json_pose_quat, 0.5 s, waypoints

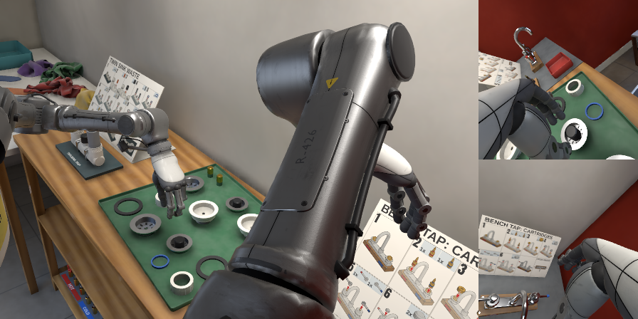R 668 -140 489, 0 0 -100, 100 0 0, 104, tips 9 -10 133, 25 112 135, 7 113 135, -11 113 131. L 404 387 123, 1 0 -100, -48 88 -1, 36, tips 14 -25 134, 26 -77 136, 7 -77 135, -11 -43 72. Base. Camera 432 -558 843, 14 85 -51, 99 -14 5
{"right": {"position": [0.668, -0.140, 0.489], "rotation": [0.000, 0.707, 0.707, -0.002], "gripper": 0.104, "thumb": [0.009, -0.010, 0.133], "index": [0.025, 0.112, 0.135], "middle": [0.007, 0.113, 0.135], "ring": [-0.011, 0.113, 0.131]}, "left": {"position": [0.404, 0.387, 0.123], "rotation": [0.003, -0.245, 0.969, -0.002], "gripper": 0.036, "thumb": [0.014, -0.025, 0.134], "index": [0.026, -0.077, 0.136], "middle": [0.007, -0.077, 0.135], "ring": [-0.011, -0.043, 0.072]}, "base": [0.000, 0.000, 0.000]}

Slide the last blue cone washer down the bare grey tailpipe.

{"right": {"rotation": [0.000, 0.707, 0.707, -0.001]}, "left": {"position": [0.368, 0.312, 0.075], "rotation": [0.000, -0.082, 0.997, -0.005], "index": [0.026, -0.077, 0.135]}}
